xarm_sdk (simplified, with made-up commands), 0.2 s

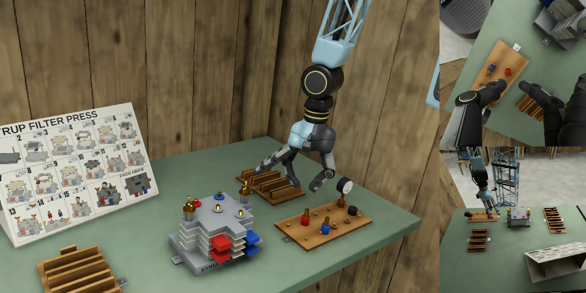R 619 149 1000, 0 1 -100, 58 82 0, 23, tips 0 -24 176, 30 125 157, 0 22 178, -30 124 158. Base. Camera -208 553 1481, 90 -18 -40, -17 -98 6
arm.set_servo_cartesian([618.6, 149.4, 1000.0, 179.9, -0.3, 144.8])
arm.set_gripper_position(130)
arm.move_thumb(0.0, -24.1, 176.2)
arm.move_index(30.3, 124.8, 157.0)
arm.move_middle(0.0, 22.4, 178.3)
arm.move_ring(-30.3, 123.8, 157.8)
base.move(0.0, 0.0, 0.0)

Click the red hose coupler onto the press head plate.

arm.set_servo_cartesian([621.4, 130.6, 963.6, 179.8, -0.1, 148.3])
arm.move_thumb(0.0, -23.9, 176.1)
arm.move_index(30.3, 124.5, 157.2)
arm.move_middle(0.0, 22.6, 178.2)
arm.move_ring(-30.3, 125.2, 156.5)
base.move(-0.1, 0.0, 0.0)
